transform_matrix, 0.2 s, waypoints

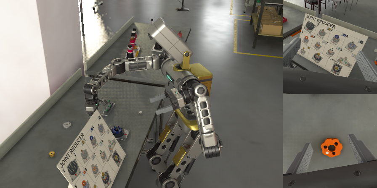R 544 -82 885, -6 4 -100, 46 89 1, 72. L 341 358 1210, 95 -11 -29, -14 -98 -10, 110. Base. Camera 791 1441 1951, -29 -82 -50, -95 32 2
right matrix: -0.887 0.459 -0.059 0.544 0.457 0.889 0.040 -0.082 0.071 0.008 -0.997 0.885; gripper: 0.072
left matrix: 0.275 -0.142 0.951 0.341 -0.140 -0.984 -0.107 0.358 0.951 -0.104 -0.291 1.210; gripper: 0.110
base: 0.000 0.000 0.000

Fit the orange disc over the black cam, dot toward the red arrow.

right matrix: -0.951 0.306 -0.049 0.549 0.305 0.952 0.019 -0.088 0.053 0.003 -0.999 0.882
